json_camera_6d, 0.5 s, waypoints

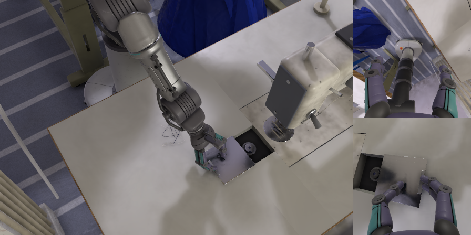R 87 92 808, 47 70 54, -68 68 -29, 26, tips 0 -19 96, 8 18 97, -8 20 97. L 87 -417 816, 1 51 86, -21 84 -49, 83, tips 0 50 96, 8 -49 97, -8 -49 97. Camera 760, 0 -51 -86
{"right": {"position": [0.087, 0.092, 0.808], "rotation": [0.569, 0.230, -0.790, -0.676, 0.677, -0.291], "gripper": 0.026, "thumb": [0.000, -0.019, 0.096], "index": [0.008, 0.018, 0.097], "middle": [-0.008, 0.020, 0.097]}, "left": {"position": [0.087, -0.417, 0.816], "rotation": [0.977, 0.182, -0.113, -0.214, 0.843, -0.494], "gripper": 0.083, "thumb": [0.000, 0.050, 0.096], "index": [0.008, -0.049, 0.097], "middle": [-0.008, -0.049, 0.097]}}

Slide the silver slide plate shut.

{"right": {"position": [0.130, 0.067, 0.822], "rotation": [0.569, 0.229, -0.790, -0.677, 0.677, -0.291], "gripper": 0.025, "thumb": [0.000, -0.019, 0.096], "index": [0.008, 0.018, 0.097], "middle": [-0.008, 0.017, 0.097]}, "left": {"position": [0.087, -0.417, 0.816], "rotation": [0.977, 0.182, -0.113, -0.214, 0.843, -0.494], "gripper": 0.083, "thumb": [0.000, 0.050, 0.096], "index": [0.008, -0.049, 0.097], "middle": [-0.008, -0.049, 0.097]}}
